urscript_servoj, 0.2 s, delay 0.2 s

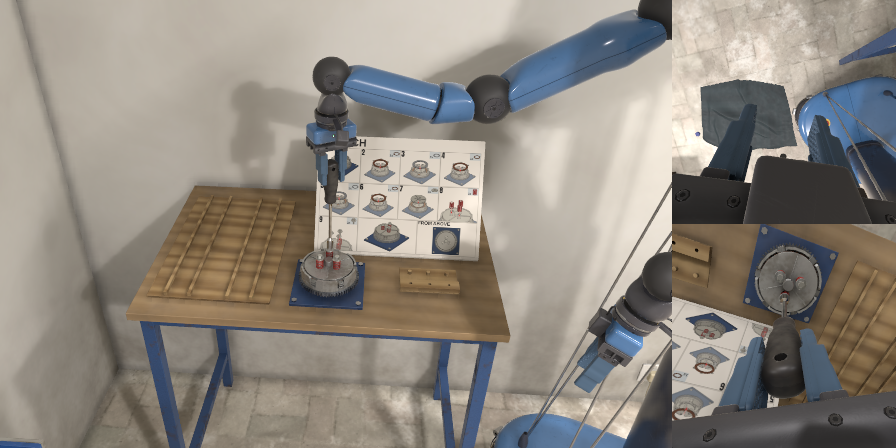R joints 0 55 51 0 -105 67, 713 -222 290, 0 0 -100, 92 38 0, 31. L joints 0 -37 138 0 -80 -29, 285 215 144, 34 0 -94, -45 -88 -17, 50. Torso joints 830. Base. Camera 748 906 920, -3 -83 -56, -100 4 1
servoj([0.0085, 0.9555, 0.8814, -0.0043, -1.8380, 1.1666]) # right
rq_move(171) # right
servoj([-0.0042, -0.6478, 2.4005, -0.0014, -1.4044, -0.5009]) # left
rq_move(120) # left
set_torso([0.830])
set_base([0.000, 0.000, 0.0000])

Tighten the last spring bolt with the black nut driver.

servoj([0.0079, 0.9535, 0.8756, -0.0053, -1.8303, 1.2252]) # right
rq_move(196) # right
servoj([-0.0065, -0.6451, 2.4002, -0.0024, -1.4074, -0.4987]) # left
set_base([0.000, 0.000, -0.0001])
